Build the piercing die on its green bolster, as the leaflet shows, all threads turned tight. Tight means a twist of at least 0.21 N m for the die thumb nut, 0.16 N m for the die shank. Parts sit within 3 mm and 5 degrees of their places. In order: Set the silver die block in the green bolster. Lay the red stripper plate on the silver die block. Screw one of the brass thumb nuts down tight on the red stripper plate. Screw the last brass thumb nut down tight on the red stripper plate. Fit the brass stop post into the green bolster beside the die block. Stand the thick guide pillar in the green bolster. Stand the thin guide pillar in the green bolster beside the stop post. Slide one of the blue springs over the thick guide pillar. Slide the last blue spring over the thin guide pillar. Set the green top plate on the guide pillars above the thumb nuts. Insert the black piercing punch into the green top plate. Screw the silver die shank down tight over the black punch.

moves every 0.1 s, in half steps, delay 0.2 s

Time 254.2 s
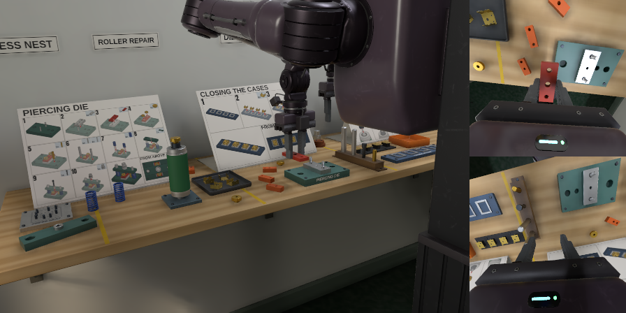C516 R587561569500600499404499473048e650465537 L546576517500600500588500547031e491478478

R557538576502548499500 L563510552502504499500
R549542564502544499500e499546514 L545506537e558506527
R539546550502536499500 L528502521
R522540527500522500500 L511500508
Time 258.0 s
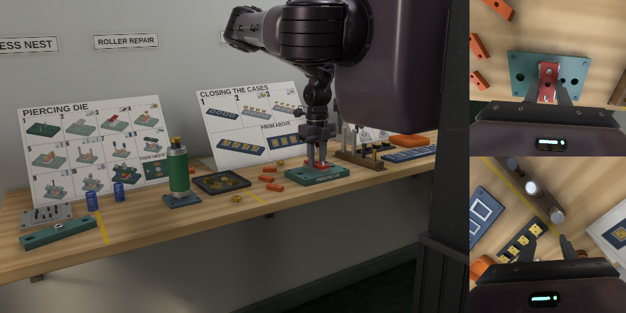C516 R602577590499600500402499520048e651478540 L561588531500600500589500545031e509486489

hold
L499498498500500500512
hold
L500498496
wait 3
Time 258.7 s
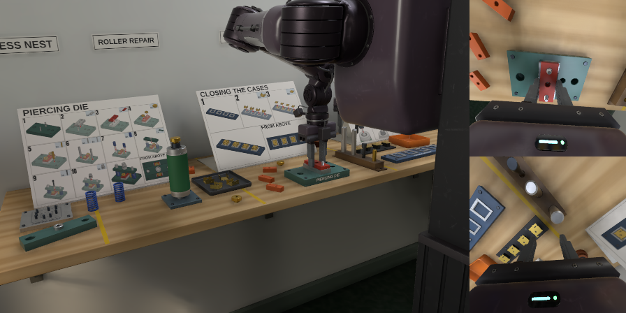C516 R602577590499600500402499520048e651478540 L561588531500600500589500545040e509486489

hold
R489498497 L499490498
R476498497 L498476496
R451498497 L487456489502496499500
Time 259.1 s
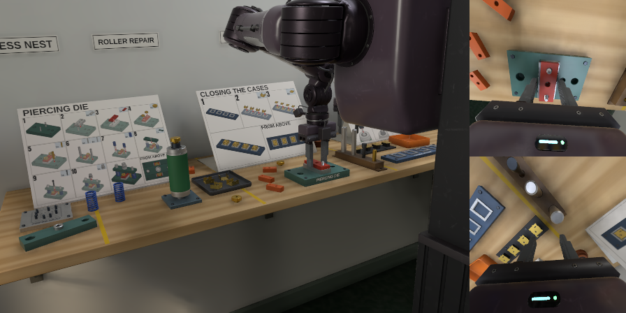C516 R601577590499600500402499520048e651478541 L561587531500600500589500545043e509486489

R427498496500498500500 L472440479502492499505
R409502488502496499500 L448458463500484500500
R400508475502492499500 L423490447500476500500
R400512463500488500500 L411510437500472500500
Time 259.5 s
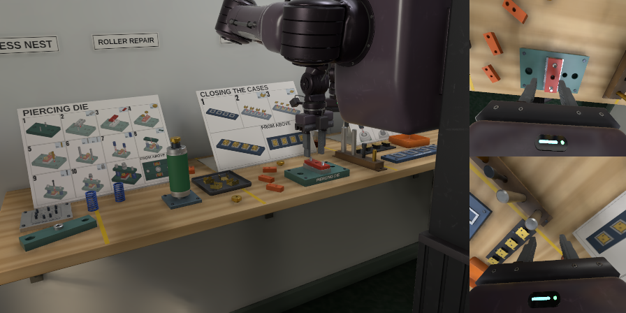C516 R587578589500600500402500518048e639480542 L555577527500600500586500551043e501480484

R403516455500484500500 L410516435500472500500e421506443
R407518451500482500500 L413518436498472501500e432504442
R410518449500484500500 L414518438498472501500
R409518447500484500500 L412518439500472500500
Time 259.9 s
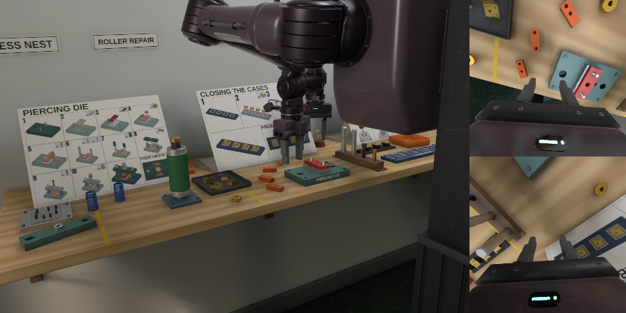C516 R565582580500600500400500507048e623483542 L536580514500600500573500568048e483481471

R408518448501482502500e416516475 L411518437500472500500
R414518451501484502500 L411516437500472500500
R424516457502486499500 L412516439500472500500
R445510466500488500500 L419516444498474501500
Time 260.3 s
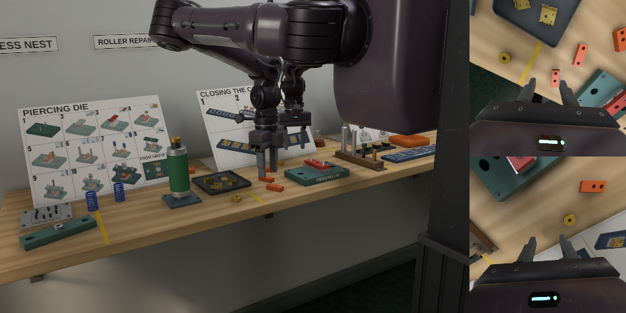C516 R545586570500600500400500494048e607486537 L516584500500600501557499582048e469484452

R468506479 L428514448498476501500e473502426
R489502492501498502500 L449510462499482503500e484502445
L470504478501490502500e491502466
R504498500 L487500489e498502488
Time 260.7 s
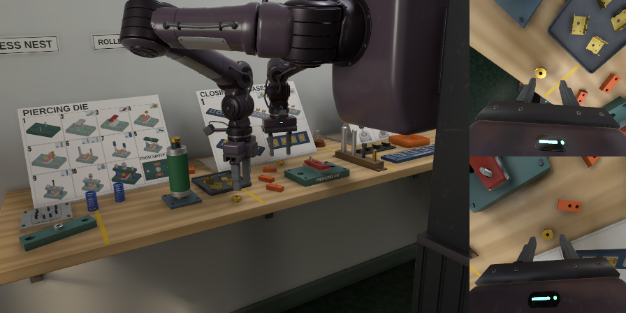C516 R536588565500600500401500489048e598489533 L500588489500600501542499591048e462485435

L496500497500498500500
hold
hold
hold
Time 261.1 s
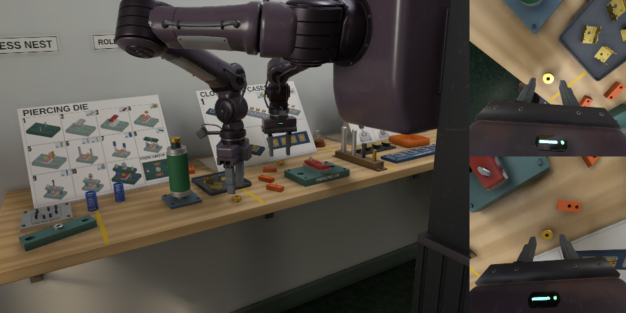C516 R536588565500600500401500489048e598489533 L498588488500600501540499592048e462485433

hold
R505498497
R509498500 L507496501
R509498500
L506498499
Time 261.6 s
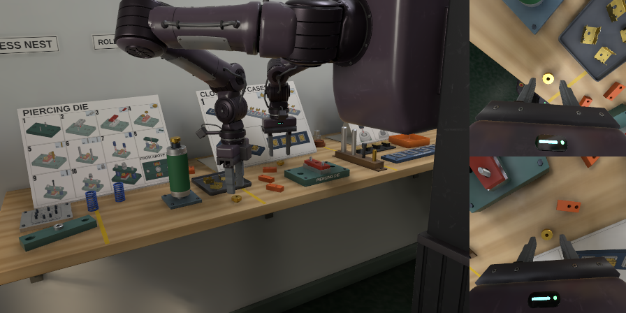C516 R536588565500600500401500489048e599488534 L498588488500600501540499592048e462485433

hold
hold
R504500498 L502498499
R504506498
R504514498
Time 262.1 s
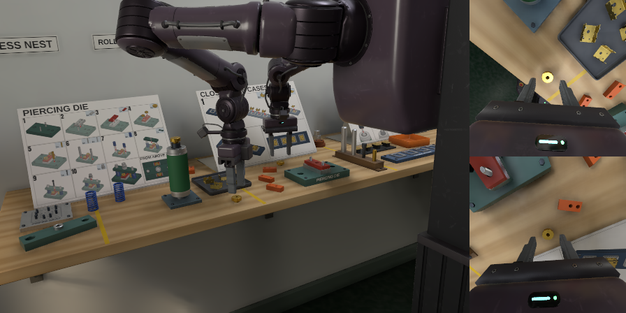C516 R537588565500600500401500489048e599488534 L498588488500600501540499592048e462485433

R504526498
R504536498
R504530498
R504518498
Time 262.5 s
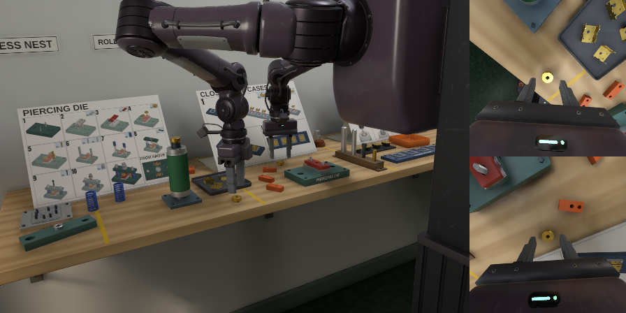C516 R537592565500600500401500489048e598492533 L498588488500600500540499592048e462485433

R504508498
hold
hold
hold
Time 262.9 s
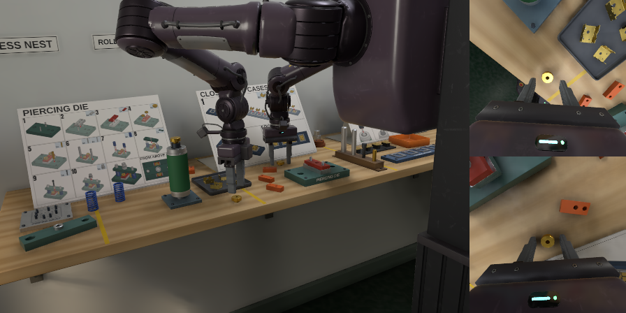C516 R537596565500600500401500489048e597494533 L498588488500600501540499592048e462485433

R504498498500500500460
R504498498500500500460
R504498498500500500460
R504498498500500500460
R504498498500500500469
hold
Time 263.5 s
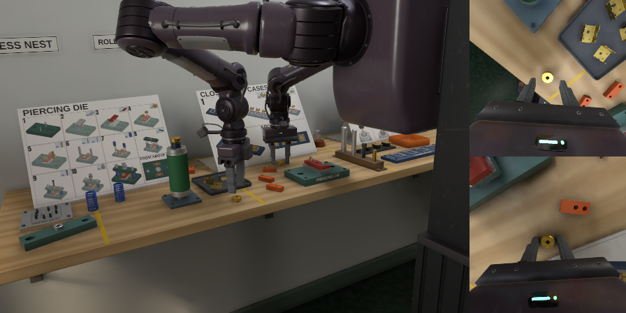C516 R537596565500600500401500489028e597494532 L498588488500600500540499592048e462485433

R504492498
R505478497501498502500
R510468492501484502500
R516466484498460501500
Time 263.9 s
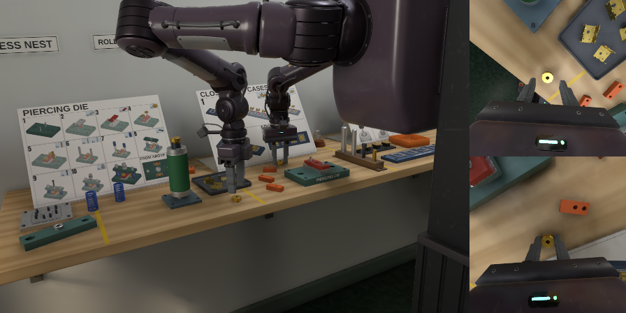C516 R536594565500600500401500488027e598493533 L498588488500600500540499592048e462485433

R521470475497440499500
R525474470500430500500
R526478468500424500500
R527478469500424500500e522474506
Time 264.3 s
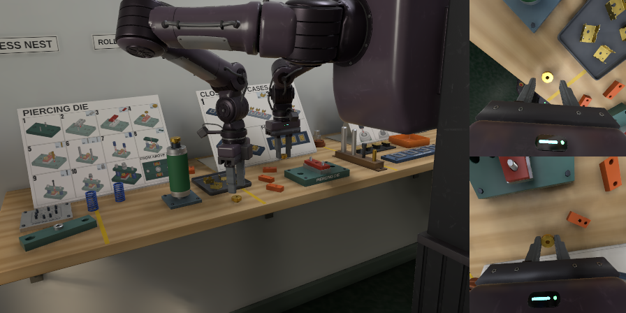C516 R540588560500600500414500449027e603484536 L498588488500600500540499592048e462485433

R525478470500424500500
R525478470500424500500
R525478470499424498500e520480503
R525478470499422498500e519480501
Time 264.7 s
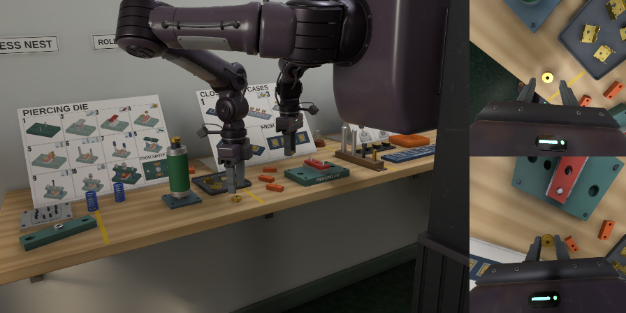C516 R545584554500600500456500410027e609476537 L498588488500600500540499592048e462485433

R527480469498422501500e518474499
R527478469498424501500e522478502
R525478470500424500500e518478499
R525480470500424500500
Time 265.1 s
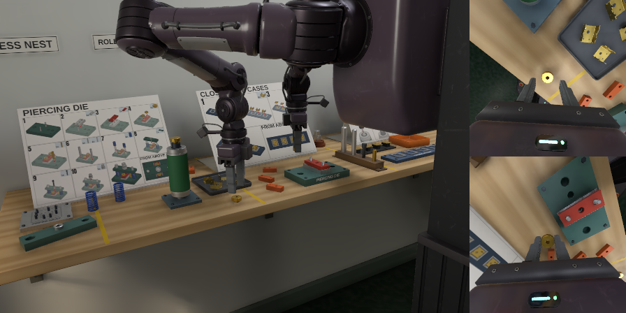C516 R550579548500600500514500401027e615471537 L498588488500600501540499592048e462485433

R525480470500424500500e516478496
R525478470500422500500e520484498
R524486473500426500500
R520500478499432498500
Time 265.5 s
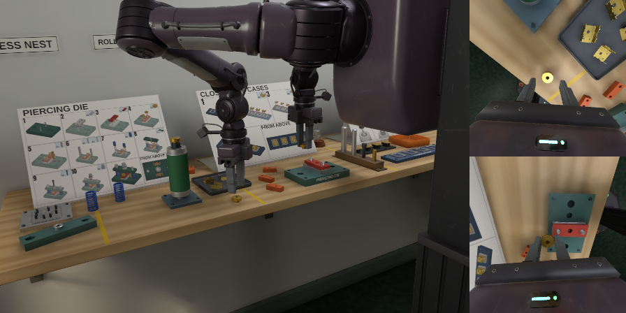C516 R555575541500600500566500425027e619465536 L498588488500600500540499592048e462486433

R515514485499446498500e500510504
R507522492500464500500e501524511
R504522498500482500500
R504510498
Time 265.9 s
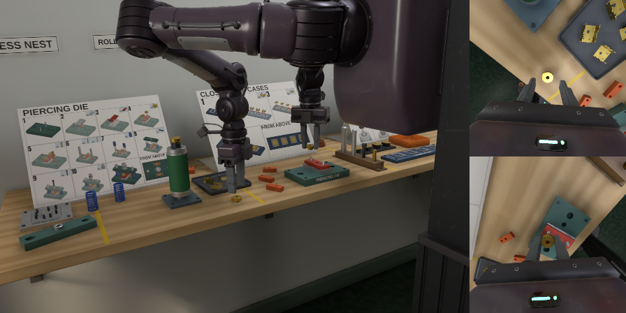C516 R558577538500600500591500458027e620466537 L498588488500600501540499592048e462485433

hold
hold
hold
R502502499
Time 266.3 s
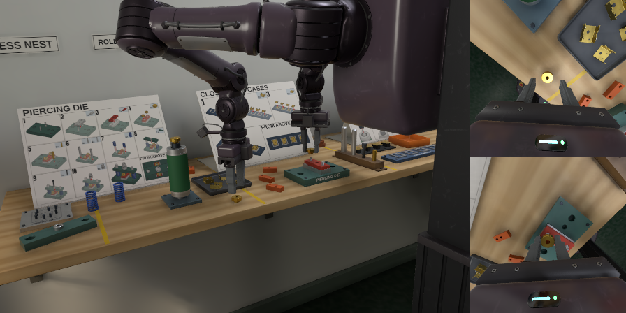C516 R558579538501600500592499460027e620466537 L498588488500600500540499592048e462485433

R502506499
R504510498
R504510498
R504510498
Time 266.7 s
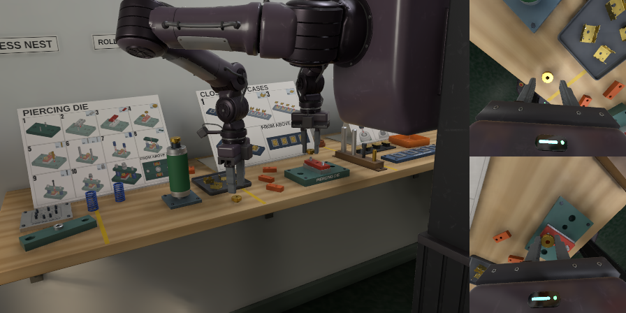C516 R558580538501600500592499460027e619467537 L498588488500600500540499592048e462485433

R504510498
R502510499
R502510499
R502510499
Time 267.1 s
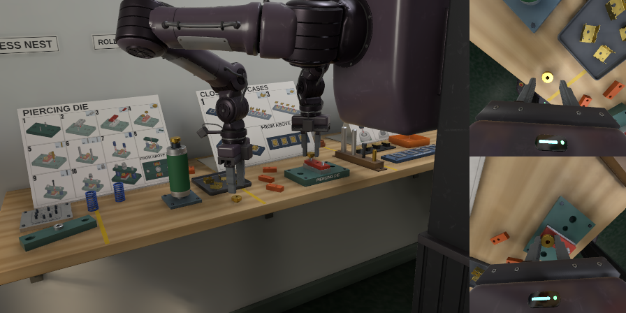C516 R558583538501600500592499460027e618469538 L498588488500600501540499592048e462485433

R504506498
R502498499
hold
hold
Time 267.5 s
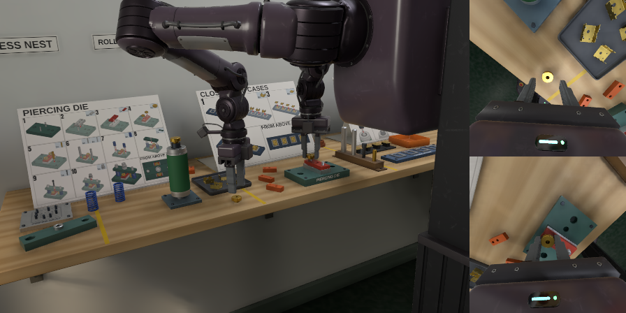C516 R558584538501600500592499460027e618469538 L498588488500600501540499592048e462485433

hold
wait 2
R502498499501548502500
R502498499501598502500
R502498499500614500500
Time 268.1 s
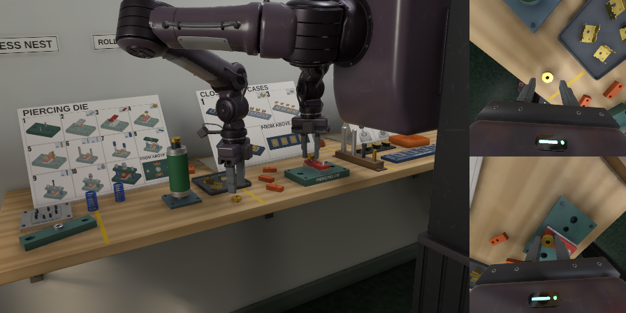C516 R558584538501600500590499456027e619471538 L498588488500600500540499592048e462485433

R502498499501616502500
R502498499501616502500
R502498499500616500500e511528508
R502498499500616500500
